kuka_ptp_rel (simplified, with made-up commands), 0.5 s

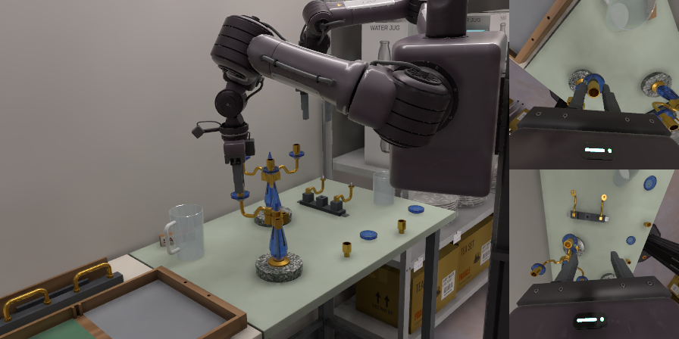R joints 151 57 -144 106 -84 28 44, 441 -363 316, -1 0 -100, -99 14 1, 62. L joints 111 3 -115 77 -71 27 8, 517 -15 214, -3 -1 -100, 41 -91 0, 31. Torso joints 710. Base. Camera -75 1038 638, 44 -85 -30, -89 -44 -6

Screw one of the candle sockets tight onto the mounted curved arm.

R: PTP_REL {A1 0.08, A2 -0.04, A3 0.02, A4 -0.04, A5 -0.09, A6 0.08, A7 -0.04}
L: PTP_REL {A1 0.12, A2 0.03, A3 0.19, A4 0.11, A5 -0.28, A6 -0.02, A7 58.77}
